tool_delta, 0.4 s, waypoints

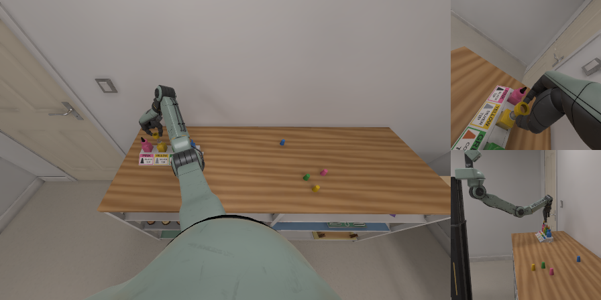R -388 583 602, 0 100 0, -100 0 9, 18, tips 20 30 149, 20 81 150, 9 53 80, -13 50 71. Base. Head 5 50. Camera 758, 0 77 64, 100 0 0

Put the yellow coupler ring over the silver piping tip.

R498501514500500500485t500504499i501496500m500500500r500500500 B500500500 E501500
